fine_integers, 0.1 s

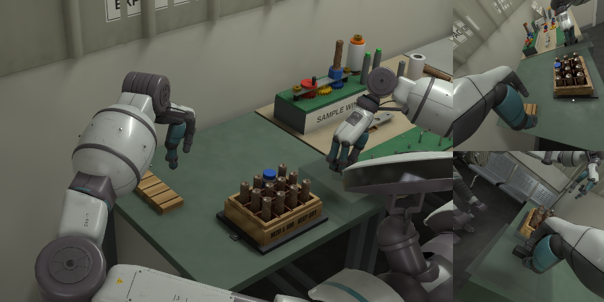R 618 -375 101, 0 5 -100, 1 100 5, 12, tips 21 42 153, 33 74 155, 9 75 154. L 755 93 252, -1 -1 -100, -50 87 0, 33, tips 21 -21 153, 22 -95 154, 9 -54 92. Base. Camera -321 857 1126, 64 -54 -55, -63 -78 3
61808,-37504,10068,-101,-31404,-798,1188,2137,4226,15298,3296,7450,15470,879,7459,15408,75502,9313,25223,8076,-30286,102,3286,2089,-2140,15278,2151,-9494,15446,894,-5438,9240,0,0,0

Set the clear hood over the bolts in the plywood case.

61804,-37513,10092,-100,-31409,-801,0,2456,6921,14253,3071,5907,14905,792,6149,14774,75716,9702,25323,7966,-30424,30,3328,2103,-2114,15279,2089,-9532,15440,892,-5387,9189,-10,14,-1
